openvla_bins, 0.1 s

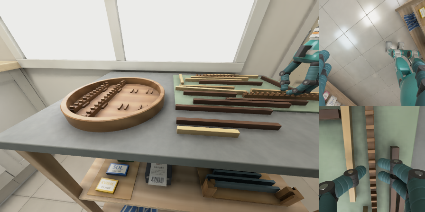R 456 -60 371, 0 85 53, -8 53 -84, 18, tips 0 -18 145, 12 17 147, -12 17 146. L -433 26 -257, 1 84 54, 69 -39 60, 126, tips 0 75 145, 12 -74 147, -12 -74 147. Base. Head -46 33. Camera 196, 0 -84 -54

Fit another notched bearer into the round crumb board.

128 131 130 128 128 128 36 128 128 128 128 128 128 128 128 128 128 128 128 128 128 128 255 128 128 128 128 128 128 128 128 128 128 128 128 128 128
